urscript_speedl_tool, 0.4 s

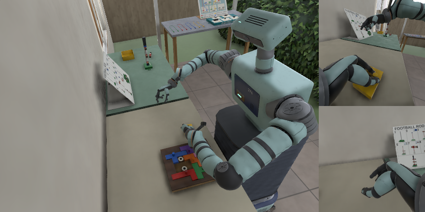R -56 717 903, -16 64 -75, -98 0 21, 20, tips 13 17 105, 13 62 105, 5 36 63. L 104 819 763, 43 65 62, 82 0 -57, 3, tips 13 -29 105, 13 -53 106, 6 -37 62. Base. Camera 848, -6 64 77, 100 10 0

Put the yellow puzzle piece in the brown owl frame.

speedl(in_tool([0.000, 0.000, 0.000, 0.00, 0.00, 0.00]), a=5) # right
rq_move(192) # right
set_thumb([0.000, 0.000, 0.000]) # right
set_index([0.000, 0.000, 0.000]) # right
set_middle([0.000, 0.000, 0.000]) # right
speedl(in_tool([0.010, -0.001, -0.008, 0.00, 0.00, 0.00]), a=5) # left
rq_move(255) # left
set_thumb([0.000, -0.014, -0.007]) # left
set_index([0.002, 0.014, -0.005]) # left
set_middle([0.000, 0.000, -0.010]) # left
set_base([0.000, 0.000, 0.000])
